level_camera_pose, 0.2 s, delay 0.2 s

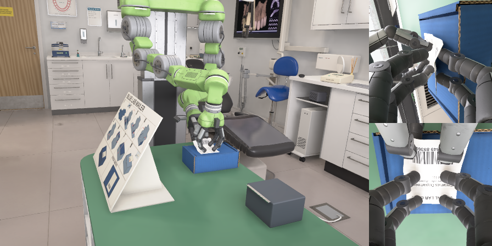R 99 386 1057, -6 98 17, 93 0 36, 24, tips 19 -20 147, 18 20 146, -18 19 146, -18 -20 146. L 80 373 1109, 22 45 -86, -4 89 46, 11, tips 18 16 145, 18 -10 144, -18 -11 144, -18 16 145. Base. Camera 1216, 1 27 96, 100 -3 0
R525596514494598517593500536024t500500500i500500500m500500500r500500500 L520593527522545414496589546011t500500500i500500500m500500500r500500500 B500500500

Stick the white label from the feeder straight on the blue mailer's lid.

R524599515493598519593500536024i500500501m500510503r500490503 L520592527522546414496589546013t500500501i500498502m500498502r500501501
